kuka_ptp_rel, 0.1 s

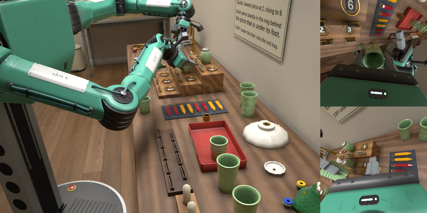R joints 63 -10 -78 84 23 -58 71, 566 340 948, 55 65 -53, 55 -76 -36, 0. L joints 96 81 -99 96 -49 86 -148, 487 439 980, -14 -63 -76, 38 -74 55, 54. Torso joints 600. Base. Camera 697 -754 1313, -22 86 -46, 97 22 -6

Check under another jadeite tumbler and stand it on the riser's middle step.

L: PTP_REL {A1 0.23, A2 -0.60, A3 0.13, A4 0.72, A5 -4.07, A6 -0.46, A7 1.50}
L: GRIP(41.0)
